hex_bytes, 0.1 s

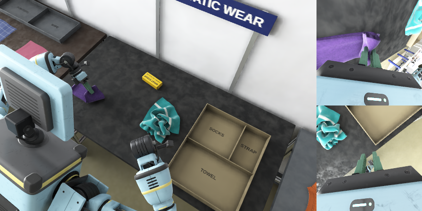R -4 991 343, 22 97 12, 51 -1 -86, 20. L -372 1129 785, 47 78 -42, 57 -63 -53, 10. Base. Camera 1184, 0 85 52, 100 0 0

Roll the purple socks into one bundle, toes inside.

800800800800800800D168027A77FF78184D7B0F38800800800
